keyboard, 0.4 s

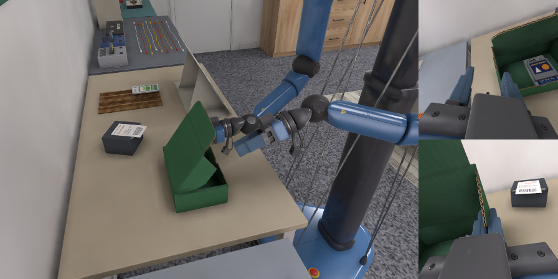R -85 576 825, -98 5 -21, -21 3 98, 7. L 75 480 625, -89 40 -23, -4 43 90, 50. Base. Camera 1492, -1 58 81, 100 1 0

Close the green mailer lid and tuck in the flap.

R> x6 L> a29 r44 w14 k15 e13 l19
